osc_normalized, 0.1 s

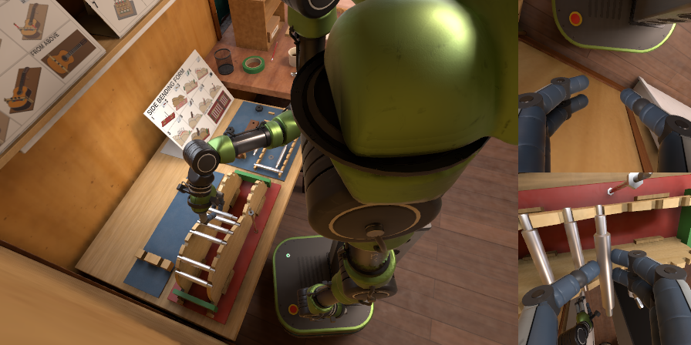R 371 -34 1031, -6 -13 -99, -41 -90 15, 10, tips 0 -13 144, 12 14 146, -12 13 147. L 34 220 661, 0 0 -100, -100 0 0, 34, tips 0 26 146, 12 -25 147, -12 -25 147. Base. Camera 167 391 1846, 6 -56 -83, -99 4 -10

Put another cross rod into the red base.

[0.063, 0.120, 0.003, 0.019, -0.009, -0.001, 1.00, 0.000, 0.000, 0.000, 0.000, 0.000, 0.000, 0.000, 0.000, 0.000, 0.000, 0.000, 0.000, 0.000, 0.000, 0.000, 0.46, 0.000, 0.000, 0.000, 0.000, 0.000, 0.000, 0.000, 0.000, 0.000, 0.000, 0.000, 0.000]
